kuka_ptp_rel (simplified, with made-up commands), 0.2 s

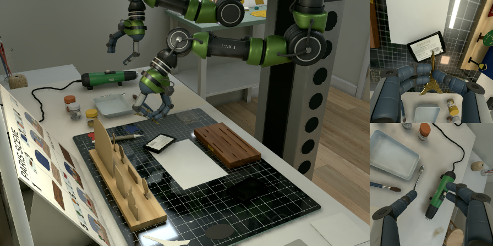R joints 26 -12 120 22 -110 33, 423 -344 157, 48 -22 -85, 42 -79 44, 57, tips 0 -38 145, 12 36 146, -12 36 146. L joints -31 -7 102 -29 -59 -138, 464 57 88, 10 1 -99, 99 7 11, 2, tips 0 10 131, 12 -8 131, -12 -9 131. Torso joints 702. Base. Camera 861 1024 634, -41 -78 -47, -89 46 0

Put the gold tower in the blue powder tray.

R: PTP_REL {A1 0.02, A2 -0.05, A3 0.07, A4 0.00, A5 0.00, A6 -0.02}
R: GRIP(57.3)
L: PTP_REL {A1 -5.14, A2 2.57, A3 -2.01, A4 0.43, A5 -0.38, A6 -0.77}
L: GRIP(0.2)
